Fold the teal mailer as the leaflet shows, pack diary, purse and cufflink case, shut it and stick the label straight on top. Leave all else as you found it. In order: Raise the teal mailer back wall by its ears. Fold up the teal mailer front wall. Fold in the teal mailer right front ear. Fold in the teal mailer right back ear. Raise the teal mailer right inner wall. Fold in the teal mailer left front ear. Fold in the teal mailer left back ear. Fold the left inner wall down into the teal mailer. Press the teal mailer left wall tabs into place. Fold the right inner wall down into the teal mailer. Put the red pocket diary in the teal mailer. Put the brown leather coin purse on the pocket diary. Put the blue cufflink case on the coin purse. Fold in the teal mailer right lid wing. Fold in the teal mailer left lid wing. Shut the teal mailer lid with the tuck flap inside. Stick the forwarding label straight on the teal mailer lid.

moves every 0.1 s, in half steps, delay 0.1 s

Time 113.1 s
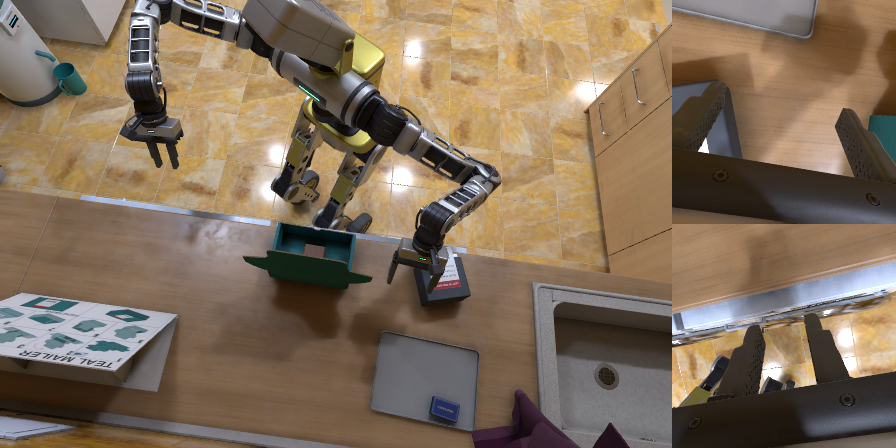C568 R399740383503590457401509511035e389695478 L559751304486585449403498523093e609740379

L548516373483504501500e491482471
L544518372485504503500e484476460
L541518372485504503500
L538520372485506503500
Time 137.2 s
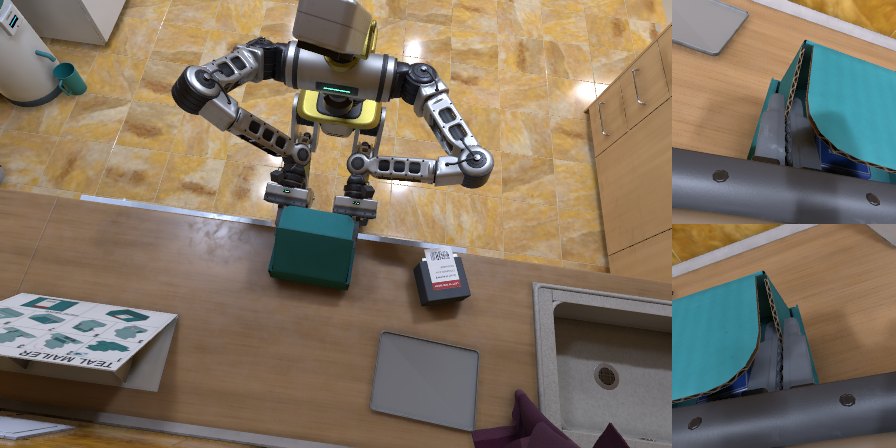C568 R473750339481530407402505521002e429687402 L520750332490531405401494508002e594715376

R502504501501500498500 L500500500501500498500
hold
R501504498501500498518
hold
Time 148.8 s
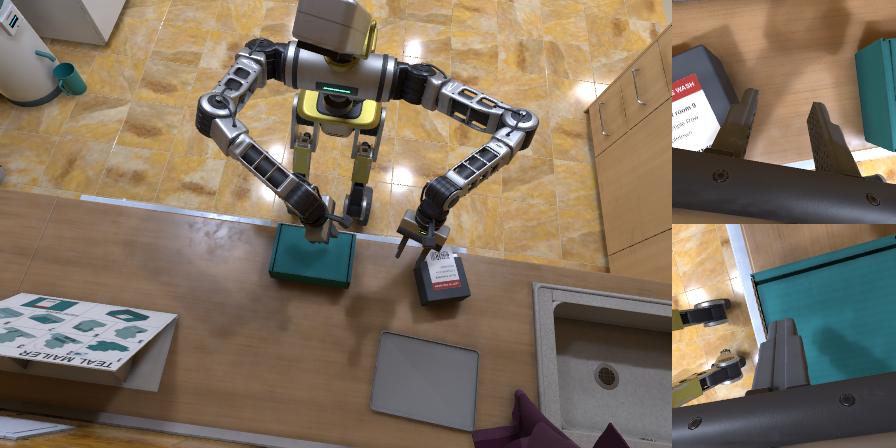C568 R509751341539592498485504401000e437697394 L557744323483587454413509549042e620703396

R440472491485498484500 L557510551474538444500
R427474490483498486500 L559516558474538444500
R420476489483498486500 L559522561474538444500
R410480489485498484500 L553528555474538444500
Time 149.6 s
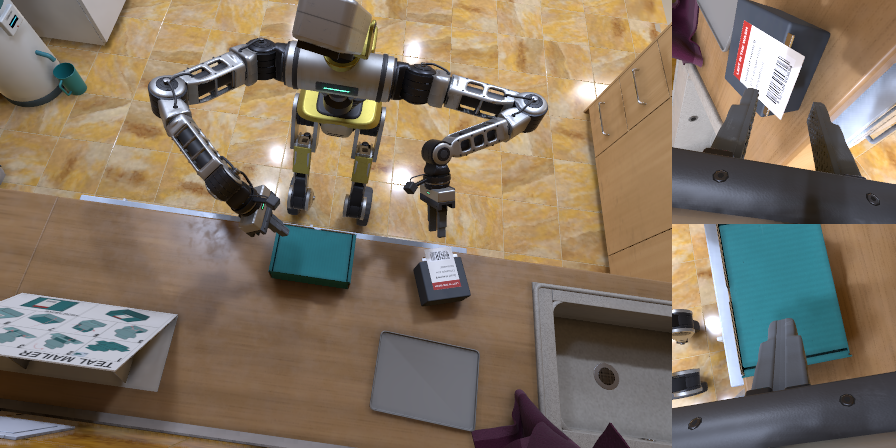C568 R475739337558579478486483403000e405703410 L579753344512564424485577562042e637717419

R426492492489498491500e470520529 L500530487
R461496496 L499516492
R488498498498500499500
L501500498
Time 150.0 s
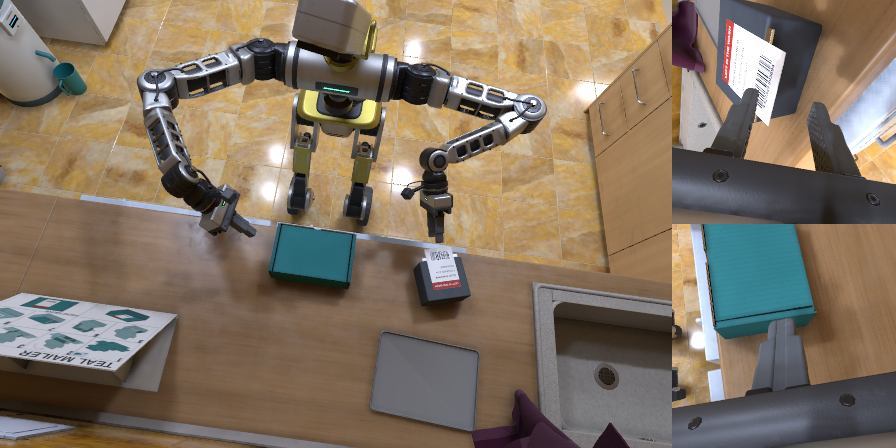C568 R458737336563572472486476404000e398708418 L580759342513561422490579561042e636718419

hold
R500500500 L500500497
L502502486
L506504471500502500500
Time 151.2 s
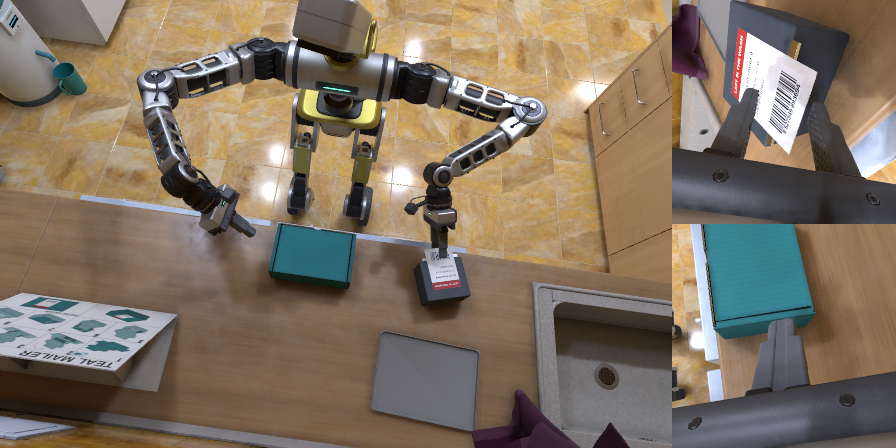C568 R459737336563572472486476404000e398707417 L582760332512561422490579561042e635716415

L500488500500500500460
L500480500500500500460
L500484500500500500462
L502494491
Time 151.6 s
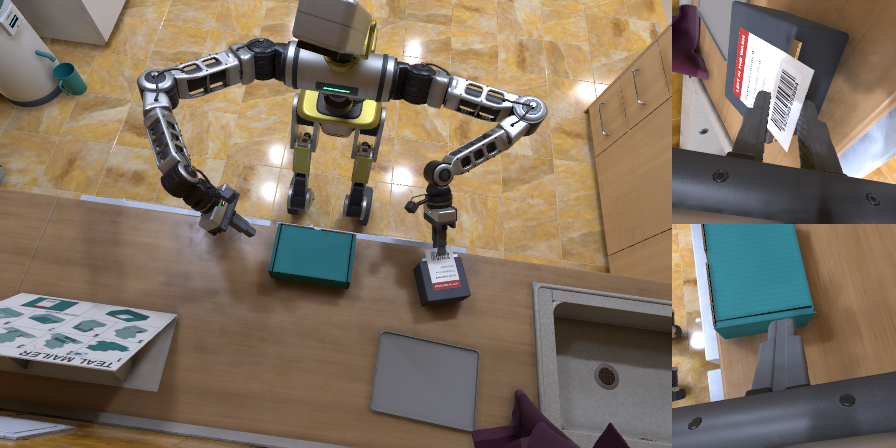C568 R459737336563572472486475404000e398708417 L582758333512562422491579561007e635715415

hold
hold
L498456499
L491408498502502501500
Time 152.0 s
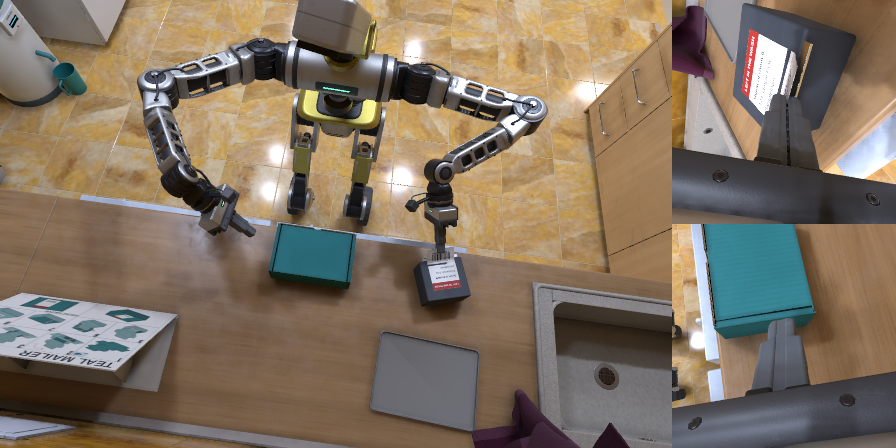C568 R458737336563572472486476404000e398708417 L582757333512561422491579560000e635715415

L466388503500504500500
L441404508498506499500
L411436508490508499500e462442452
L393466511482510500500e451444443
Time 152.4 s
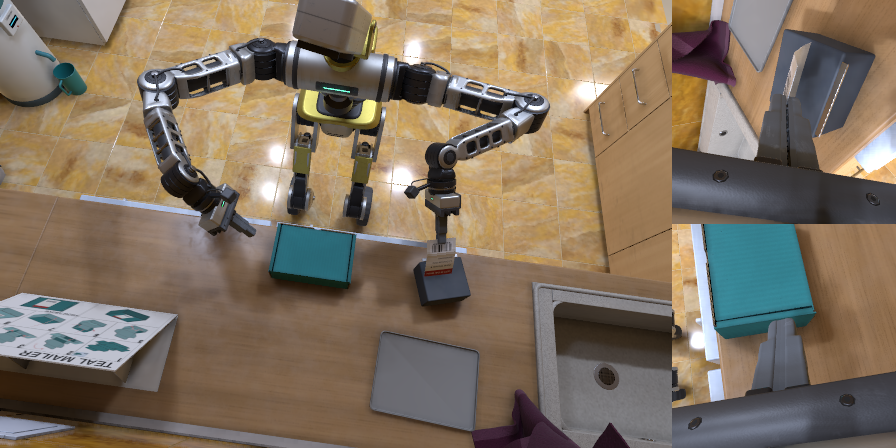C568 R458737336563572472486476404000e398708417 L575736333510561422492579561000e632708412

L383488514480510499500e438452431
L381504514480510499500e421458423
L381514514482510500500e410466421
L382520515482510500500e399476422
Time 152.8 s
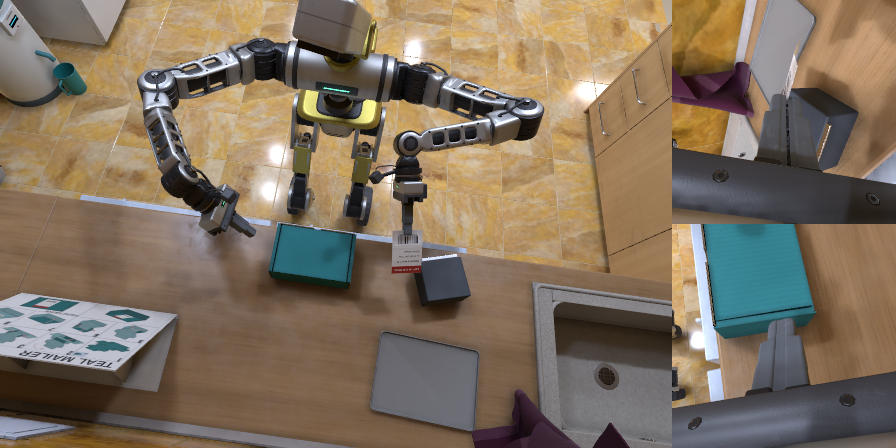C568 R459737335563572472486476404000e398708417 L551732336505550413497587550000e618697397

L383524514482510500500e388488425
L383526511482510500500e380498432
L383528511482510500500e373508442
L383532511482512500500e371518453
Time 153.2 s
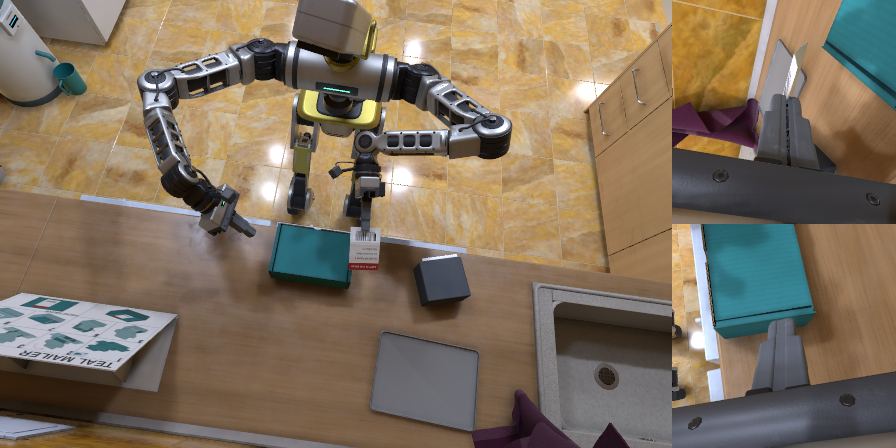C568 R458737335563572472486476404000e398707417 L525737339498537407500593537000e594694381

L386536508482512500500e369508472
L391536502482510500500e366494491
L412530496487510500500e394492504
L438522489493508499500e436504504
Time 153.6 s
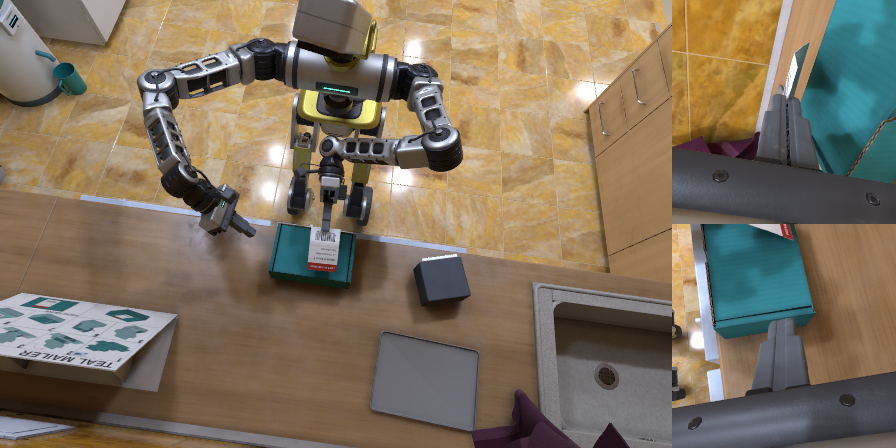C568 R459737335563572472486476404000e398707417 L500745341491524403502597524000e565695375

L471514491497504500500e474508499
Le493504499
L500500500
hold
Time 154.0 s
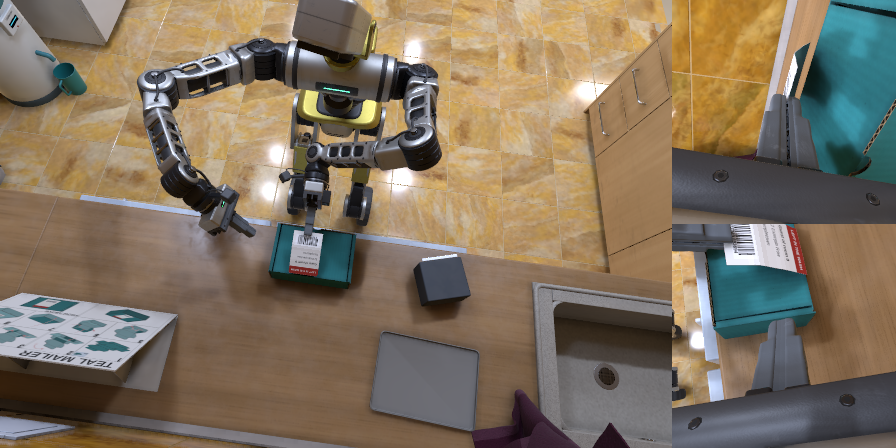C568 R459737335563572472486476404000e398707417 L492748339488521403503598521000e556696376

hold
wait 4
R528506482495502509500 L502502504
R558514463491504516500 L501506508
R575518456489506522500 L501508508
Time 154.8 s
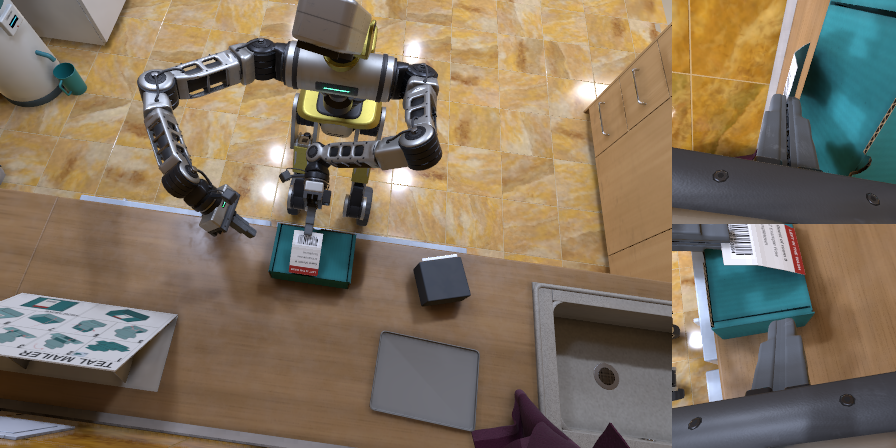C568 R460738334561573471485474405000e399707416 L492748340488521403503598521000e556696376

R570520455489506525500 L501510508
R568522458488506526500 L501512508
R567526462486508525500e565468461 L501518508
R564538471490506518500e558480466 L499524510
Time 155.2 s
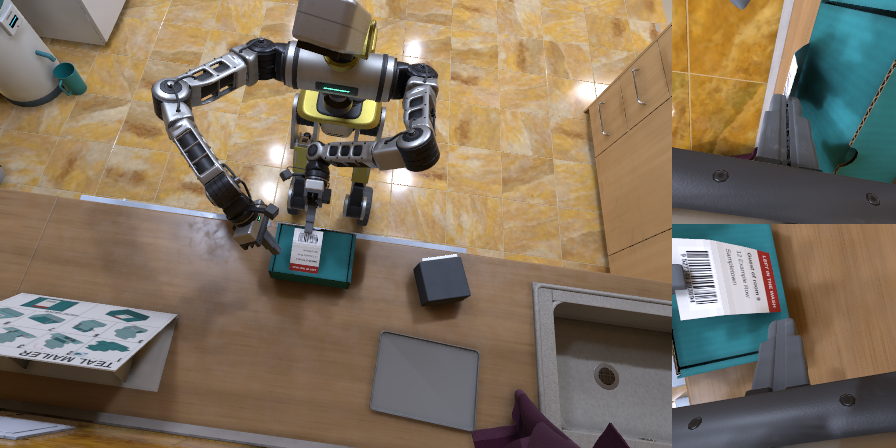C568 R476742324546580463488464407000e411702406 L492750342488521403503598521000e555697375

R559548480494502510500 L499526510
R543548489496502505500 L499524507e484510500
R527540496 L502520504e483502504
R513534500 L502510504
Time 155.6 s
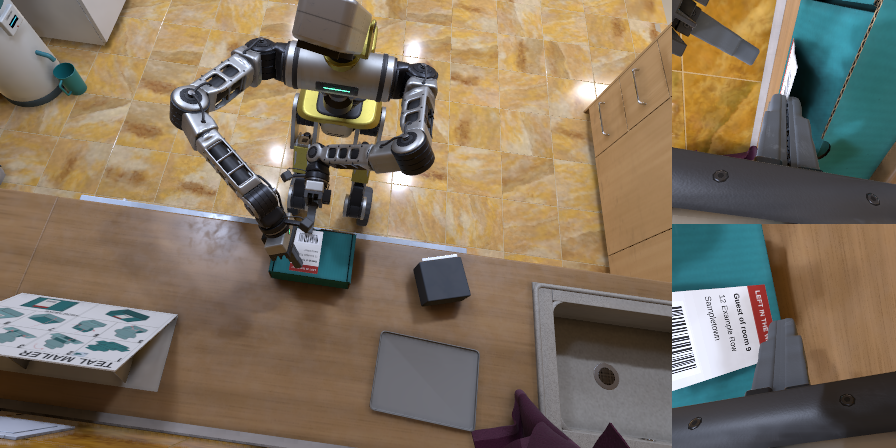C568 R488751319537582457489458410000e422700399 L492756343488521403503598521000e552700375

R504532501
R500532500
R500530500
R500518500
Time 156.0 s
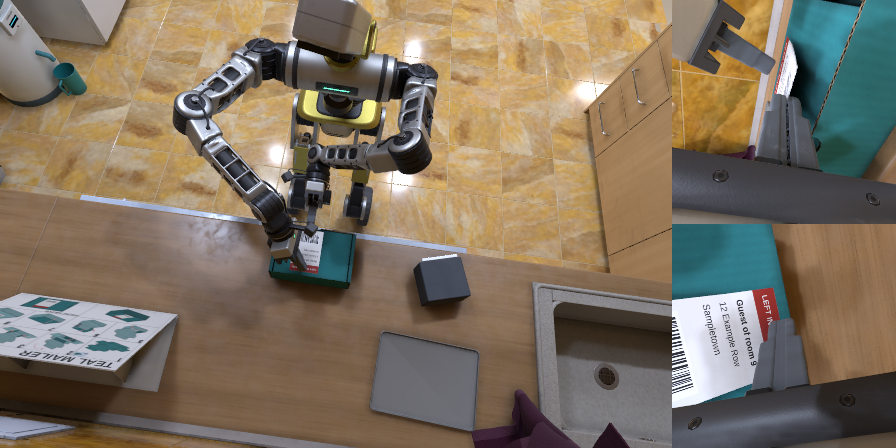C568 R490758320537582457488458410000e423703398 L493757344488521403503598521000e551700375

hold
hold
L499500502500500500514
hold
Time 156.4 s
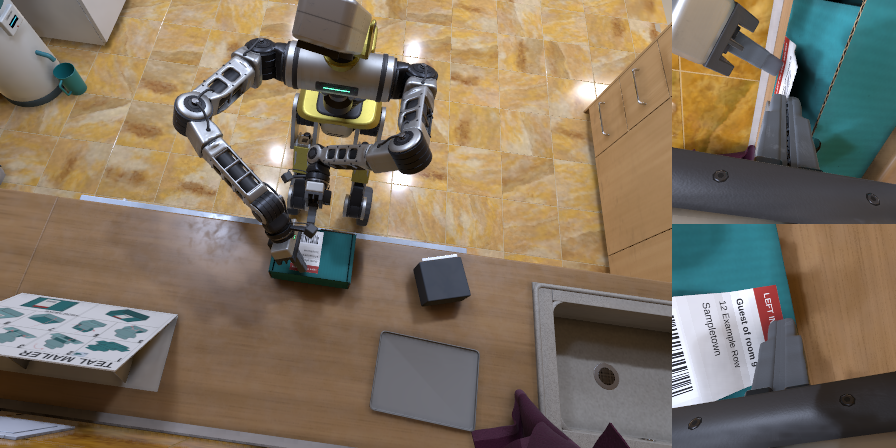C568 R490760320537582456488458410000e423703397 L493757344488521403503598521000e551700375

hold
hold
hold
hold
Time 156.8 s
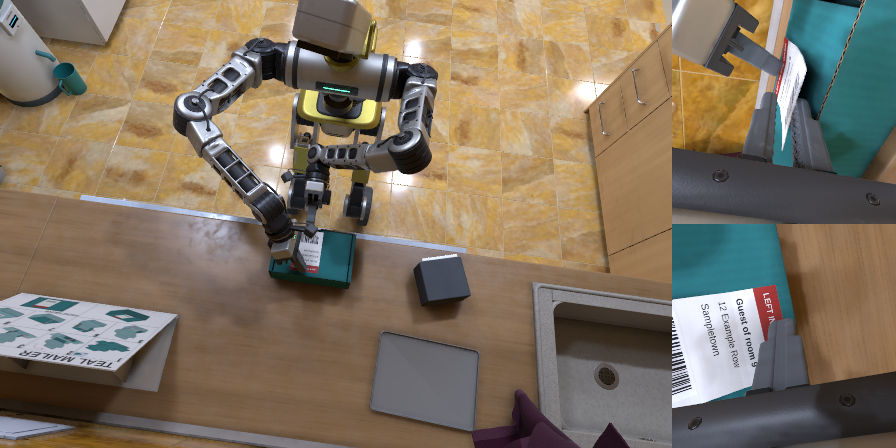C568 R490760320537582456488457410000e423703397 L492757344488521403503598521014e551700375

hold
L503500515e489486507
L505500531e474476515
L506500539e469472518
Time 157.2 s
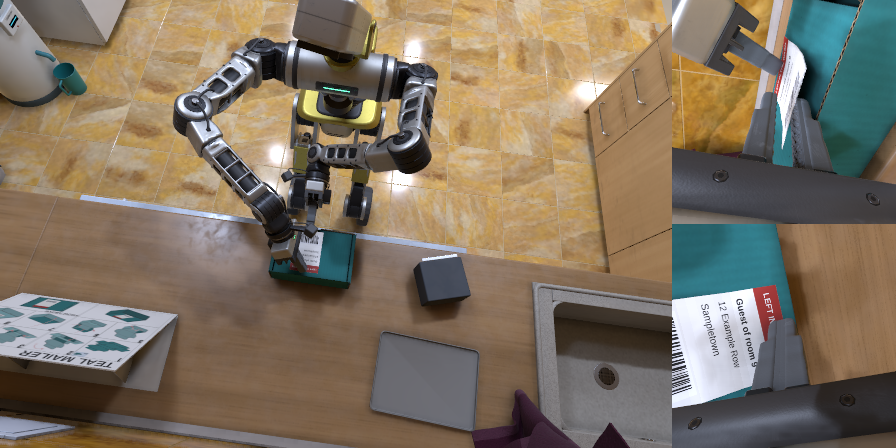C568 R490760320537582456488458410000e423703397 L493757345488521403503598521014e550699376

L504502535e469478518
L503520521e471500509
L502538507
L500546500
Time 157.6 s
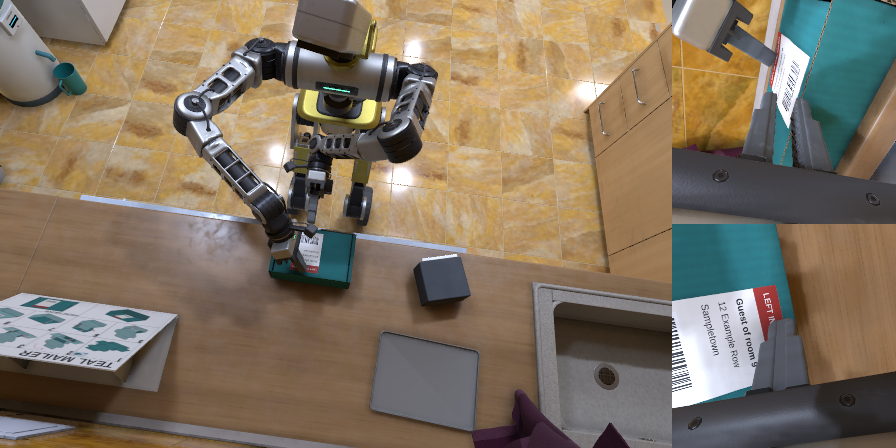C568 R490760320537582456488457410000e423703397 L494758352488521403503598521014e544696379

L500546500
L500528494
R499508502 L499510492
R500510516507500501500
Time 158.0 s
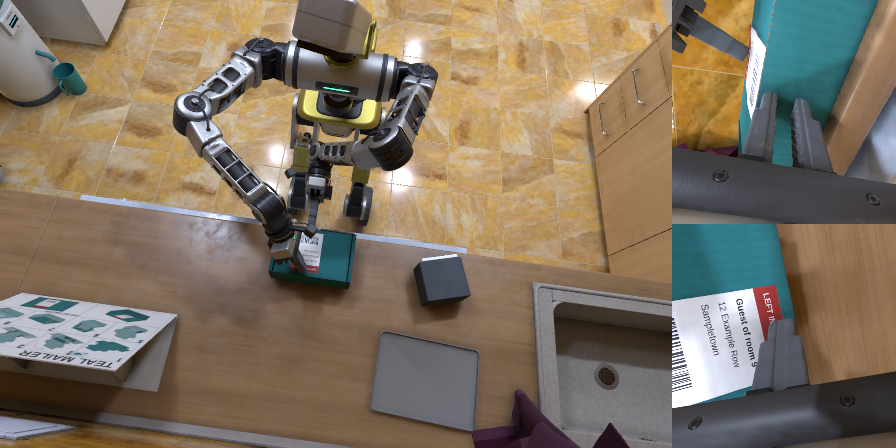C568 R490760320537582456488457410000e423703397 L494767352488521403503598521014e540702378

R502510531516500500500
R505512544520498498500
R507514548520498498500
R507514548520498498500
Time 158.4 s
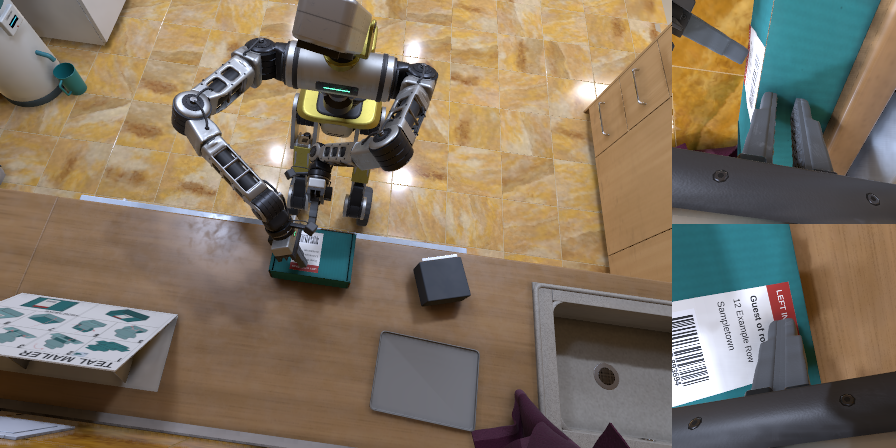C568 R490760324538584462488464408000e421703398 L494767352488521403503598521014e540702378

R508514549521498500500
R507514548521500500500
R507514548520500498500
R507514548520498498500
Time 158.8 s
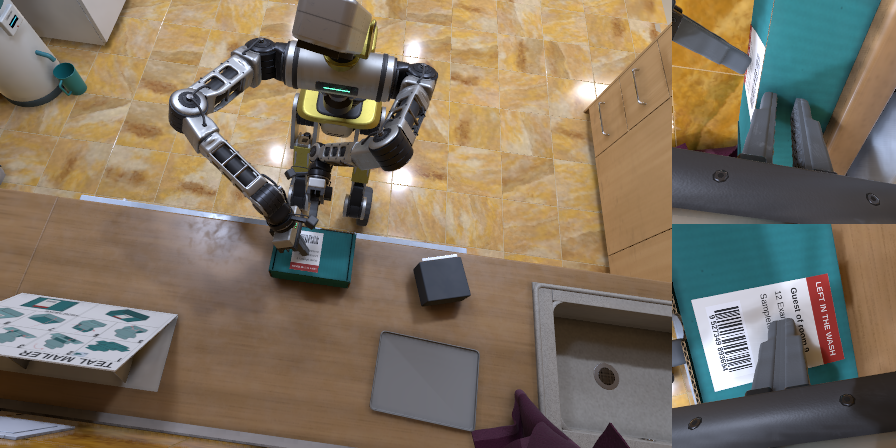C568 R491760332539588472487475404000e420702399 L494767352488521403503598521014e540702378

R508514549521498500500e497496503
R507514551521498500500e497496503 L500500494
R505512546520498498500
R504512532514498499500
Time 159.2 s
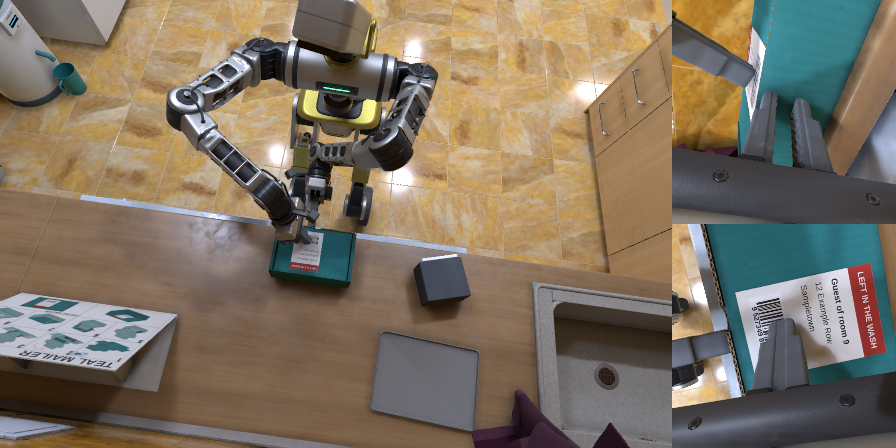C568 R492761341541590482487486402000e419701400 L494767352488521403503598521014e540702378

hold
hold
hold
R503480505504500501535 L500492518500500500521
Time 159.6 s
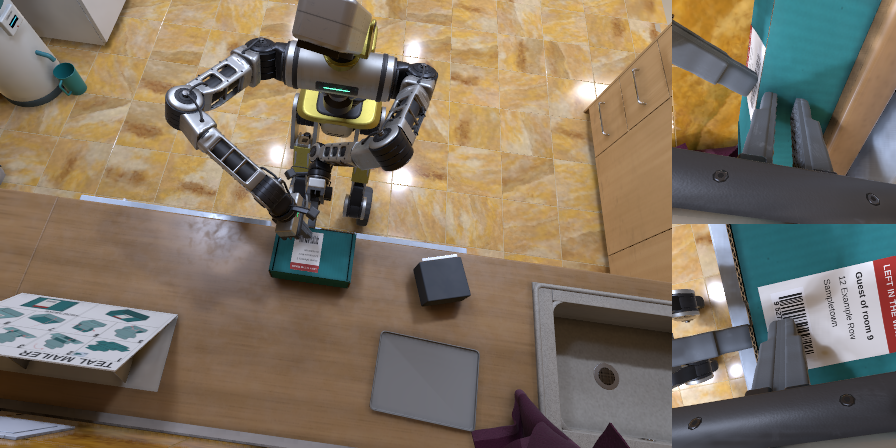C568 R493761344541590486487491401000e418702401 L494767352488521403503598521014e540702378

R500450506503500500500 L502484538
R485430495495498493500 L509480542
R465436489490496487500 L517480530
R452446483487498484500 L524482518e503472508
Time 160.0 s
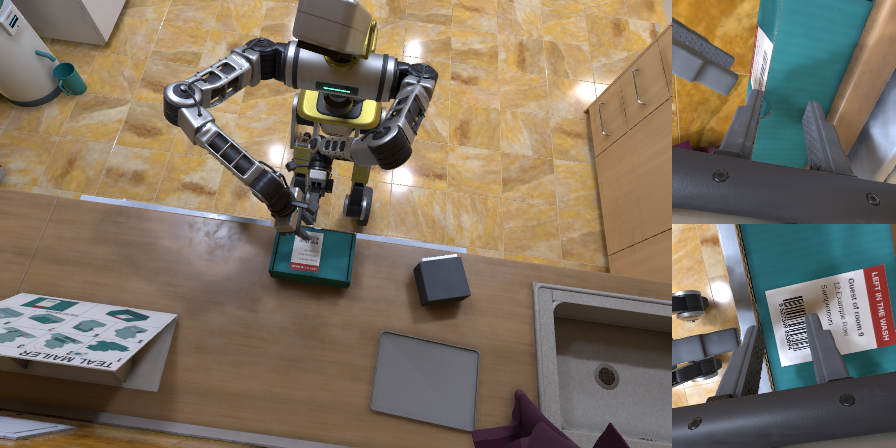C568 R492752345543589486488491401035e417699402 L495764358487521403503598521035e539701378

R446454483489498485500 L529482512e501462514
R443458483490498487500 L533482507e509466511
R440462481490498487500 L533482504e516474506
R439464479492498488500 L533482502e516470509
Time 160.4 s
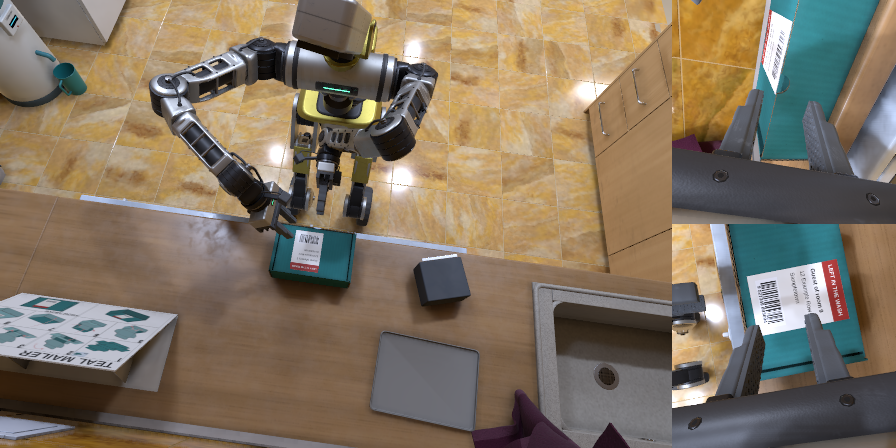C568 R480742341553583480488484402035e408701409 L501760361487521403503598521035e541694380

R437464481492498488500 L533482502e511462515
R439466482492498488500 L536484501e514464514
R439468482492498491500 L534484500e514466514
R450474484494498492500 L527488499e508470515
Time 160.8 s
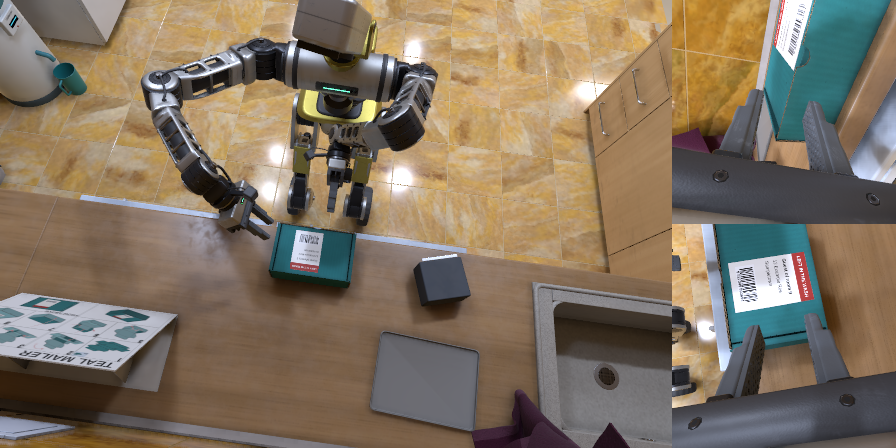C568 R467734337561576476488479403035e402704414 L508756361487521403503598521035e544687383

R465480489495498493500 L520490501e503476515
R481490494 L510494501e501486508
hold
hold
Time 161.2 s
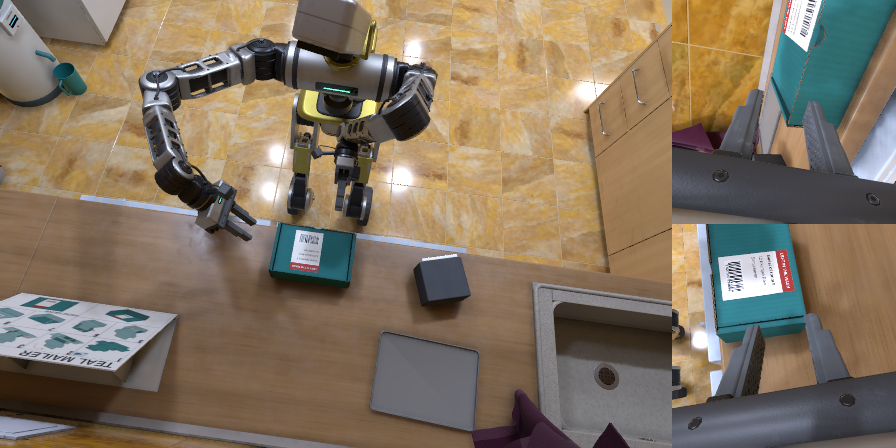C568 R459729335564572474488476404035e400705416 L512754361487521403503598521035e546682386

hold
hold
hold
R537524481495504512465
R572546464492508525500
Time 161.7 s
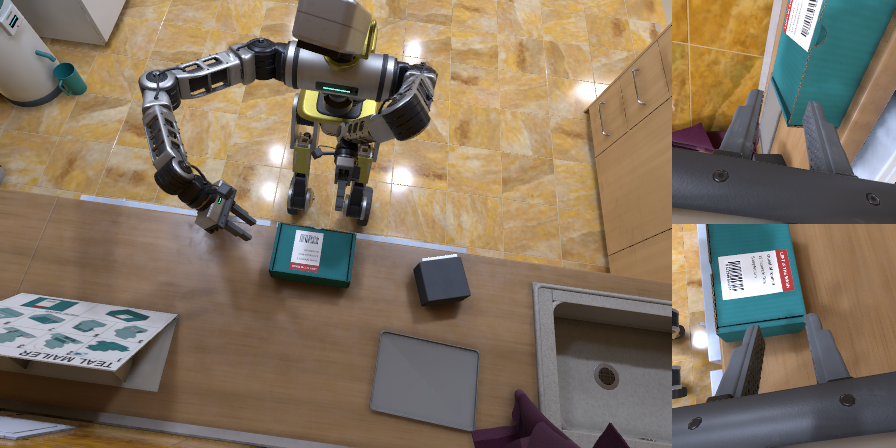C568 R459730334563573473487475404035e400705416 L512754361488521403503598521035e545682386

R589556460490510531500e555468457
R584558464487510531500e560468457
R578564470488510526500
R573570476492508519500
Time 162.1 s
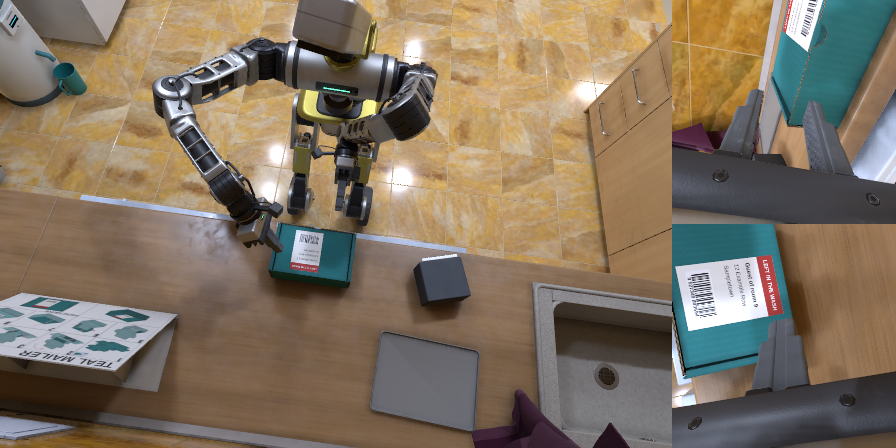C568 R477742326544582464488465407000e411700407 L512754361488521403503598521035e545682386

R556566487495504512500
R535554496
R517540499 L500500500
R506532500
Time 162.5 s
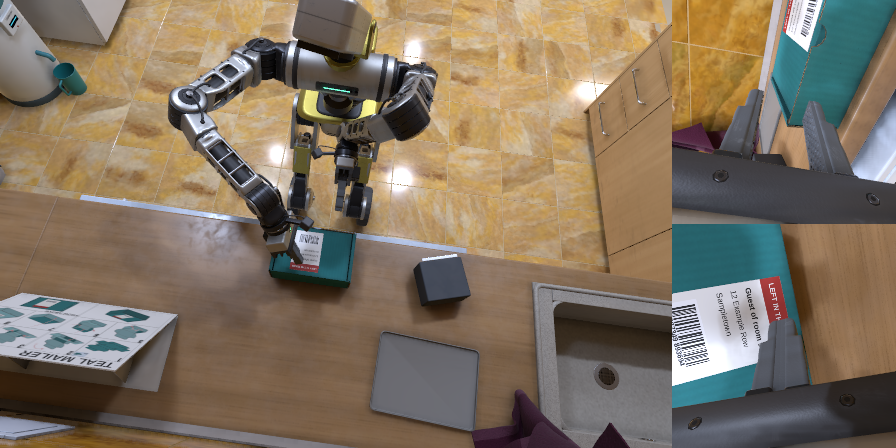C568 R488755323537584460488462408000e420701400 L512754361488521403503598521035e545682386

R500528500
R499526502
R500518500
R500508500
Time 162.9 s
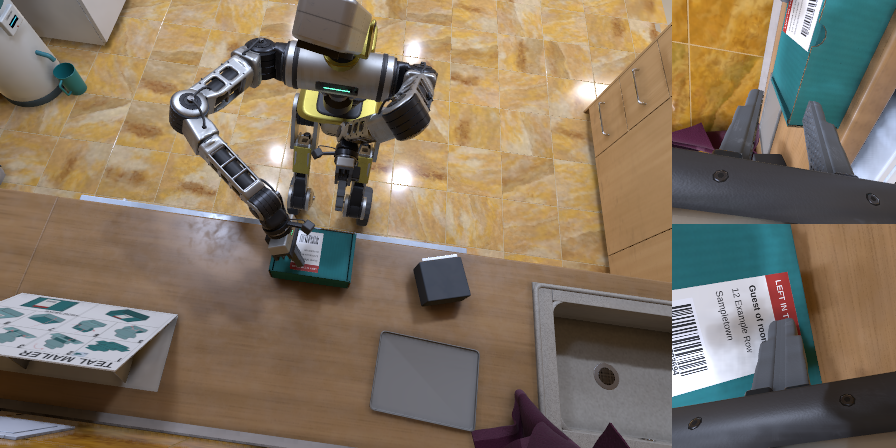C568 R488760323537583460488461409000e420703399 L513754361488521403503598521035e545682386

R500488500
R500466500
R500466500
hold
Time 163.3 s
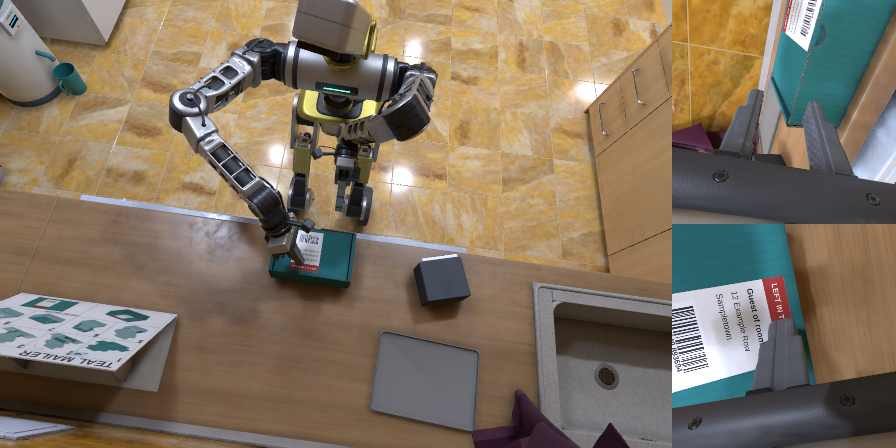C568 R488756323537584460488462408000e420702399 L513754361488521403503598521035e545682386

hold
hold
R480470502500500500535
R459440505501500498500
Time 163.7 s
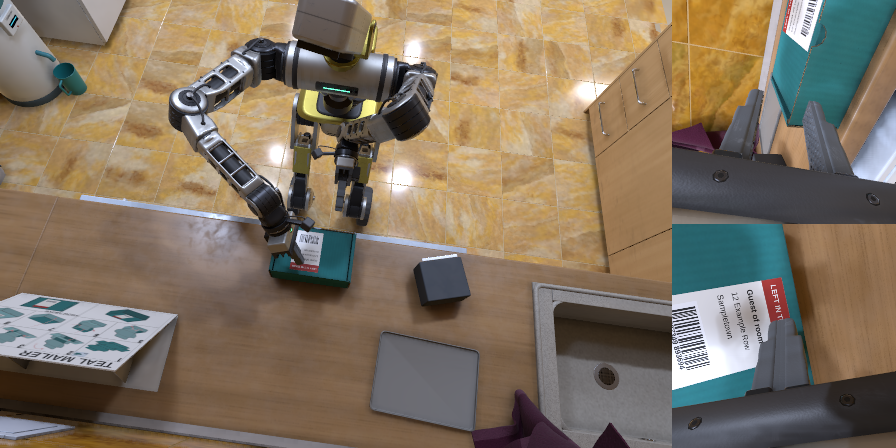C568 R488755323537584460488462408000e420701399 L513754361488521403503598521035e545682386

R446432511502498491500
R442442519506494484500e453496536
R440448525508492478500e449508538
R438452529509492477500
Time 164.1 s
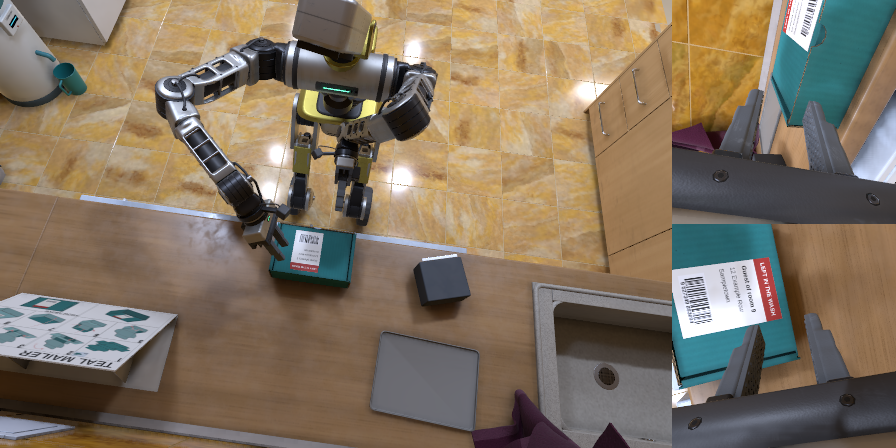C568 R476741326545582464487465407035e412699406 L513754361488521403503598521035e546682386

R436458532509492477500
R437462531509494477500
R448468527508494481500
R465478520505496488500
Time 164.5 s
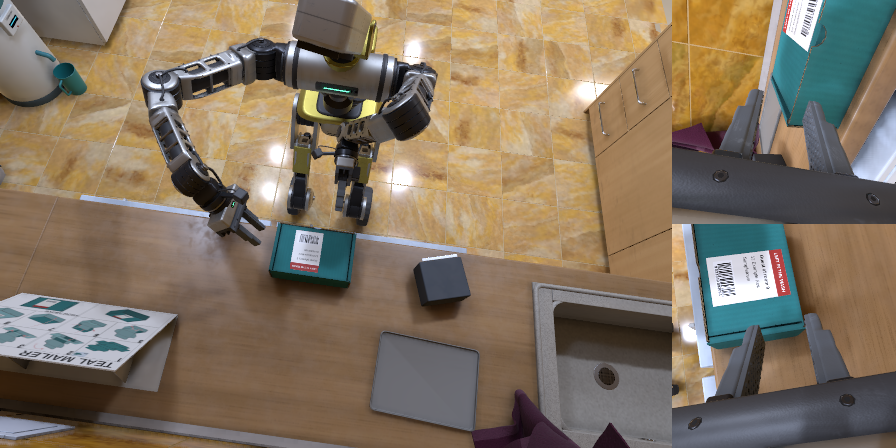C568 R462732333560574471487474404035e402704414 L513754361488521403503598521035e546682386

R481488510502498494500
hold
hold
hold
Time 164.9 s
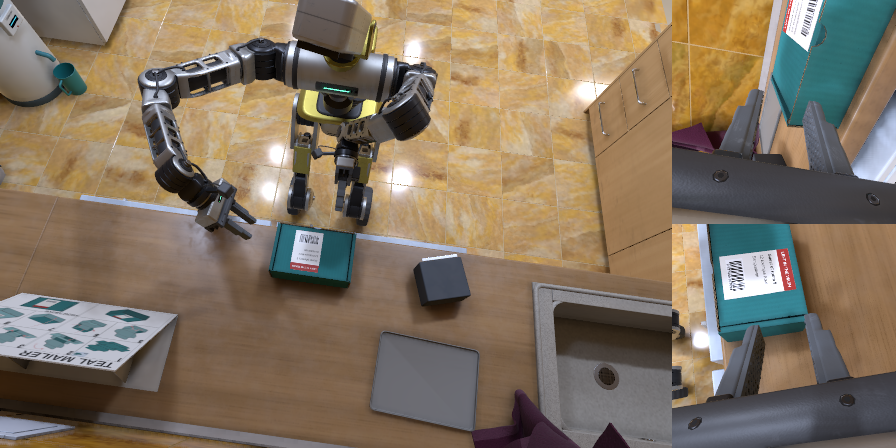C568 R459730335564572473487476404035e400705416 L513754361488521403503598521035e546682386

hold
hold
hold
hold
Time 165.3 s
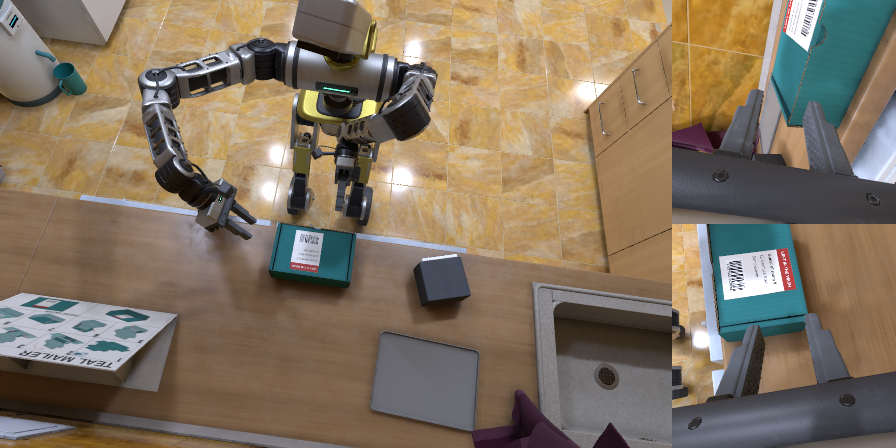C568 R459730335564572473487476404035e400705416 L513754361488521403503598521035e546682386

hold
hold
hold
hold
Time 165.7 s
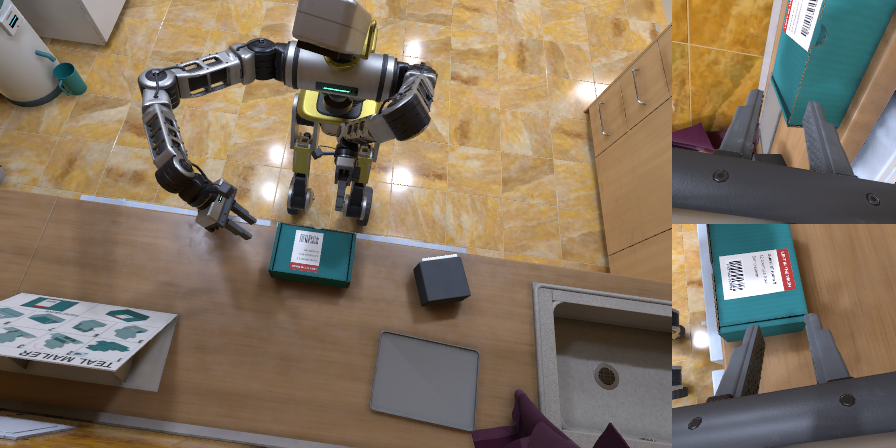C568 R459730335564572473487476404035e400705416 L513754361488521403503598521035e546682386

done
